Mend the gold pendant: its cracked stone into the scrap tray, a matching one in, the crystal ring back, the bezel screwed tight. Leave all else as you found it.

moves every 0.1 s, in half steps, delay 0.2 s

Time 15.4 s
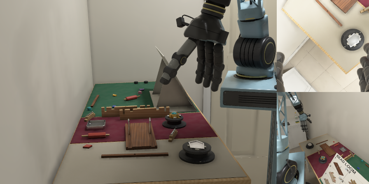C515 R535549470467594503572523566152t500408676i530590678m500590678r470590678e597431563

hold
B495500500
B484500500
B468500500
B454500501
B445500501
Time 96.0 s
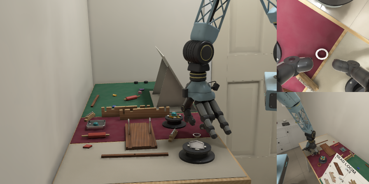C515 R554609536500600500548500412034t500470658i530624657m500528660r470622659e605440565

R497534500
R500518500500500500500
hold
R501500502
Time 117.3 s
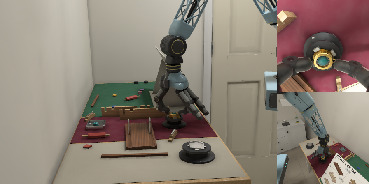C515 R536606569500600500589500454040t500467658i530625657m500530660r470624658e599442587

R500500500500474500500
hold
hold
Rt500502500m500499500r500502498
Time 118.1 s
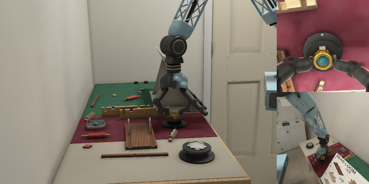C515 R536606569501600500600499493035t500470658i530625657m500528660r470622659e598443593

R500500500500504500500m500501500
R500500500500522500500t500498500m500499500
R500500500500546500500t500500499i500498502m500496498r500502498
R500500500500576500500t500501499i500494505m500494498r500499501
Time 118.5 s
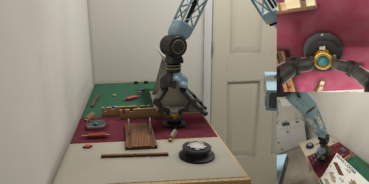C515 R536606569501600500600499490031t500472658i530625657m500527660r470622660e598443593

R500500500500596500500t500502499i500493506r500497502
R500500500500606500500i500494505m500495499r500497503
R500502500500608500500i500493505r500497502e504496449
R500502500502608499500t500503499i500494504r500495504
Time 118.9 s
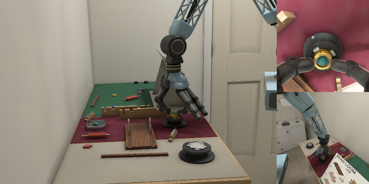C515 R536606569500600500578500438030t500472657i530619661m500525659r470619662e599442588

R500502500502608499500i500495504
R500502500502608499500i500495503r500495503
R501502502500606500500i500494504m500495499r500497502
R500502500500606500500i500496503r500496502
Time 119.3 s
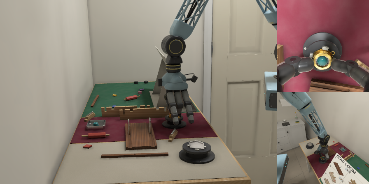C515 R536606569500600500511500401030t500472657i530613666m500525659r470614666e600441578

R500502500500606500500i500495503r500494504
R500502500502608499500
R500502500502608499500t500504498m500494498r500493504e504504449
R502502499500606500500t500505498i500496502m500493497
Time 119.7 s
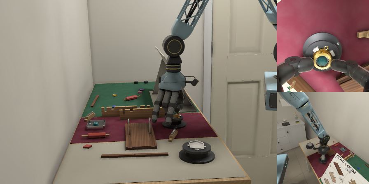C515 R536606569500600500439500421029t500472658i530606671m500524659r470608669e601441571

R502502499500606500500t500506498i500495503m500492497r500495503
R502502499500592500500i500494503r500494503
R502502499502552499500i500494503r500494503
hold
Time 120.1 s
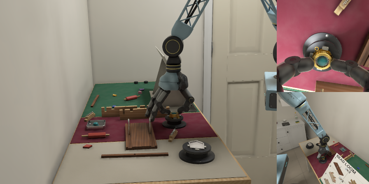C515 R536606569500600500401500486029t500472658i530601673m500524659r470602673e602442562

Ri500497501r500496502
hold
Rt500504498m500495498r500499500
Rt500501500i500501500m500499500r500501499
Rt500499500m500501500r500502499
Ri500501500
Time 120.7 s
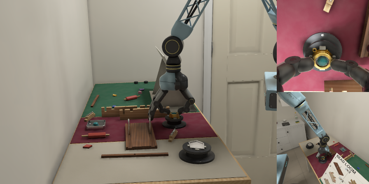C515 R536606569500600500400500501029t500472658i530596676m500524659r470596676e602442559

Rt500498500m500502500
Rt500498500
R500502500500490500500t500495500m500505500
R500500500500470500500t500496500
R501500502500444500500i500507496r500506497
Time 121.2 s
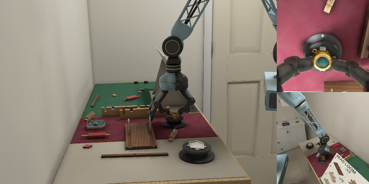C515 R536606569500600500400500500032t500470658i530597675m500526659r470597675e602442558

R501500502500418500500t500499500i500516490r500515491e497496530
R500500500500400500500i500516490r500516490
R500500500500394500500i500516489r500516489
R500498503498392501500i500511492m500500501r500512492
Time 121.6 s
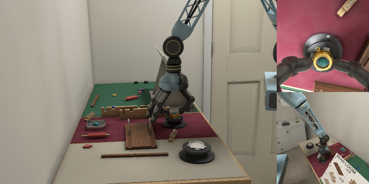C515 R536606569500600500407500464040t500467658i530603672m500530659r470603672e601442563

R500498503497392500500i500509494r500509494
R500500500500392500500i500506495r500506495e496500538
R500500500500394500500i500504497
R502500499500394500500r500503497
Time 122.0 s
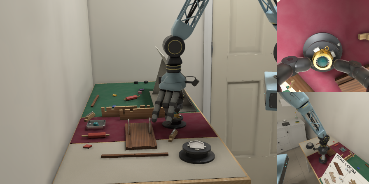C515 R536606569500600500459500409040t500467658i530620660m500530660r470621660e600441572

R500498503500394500500r500505496
R500500500500394500500e496502538
R499500498498394501500r500503497
R500500500497392500500
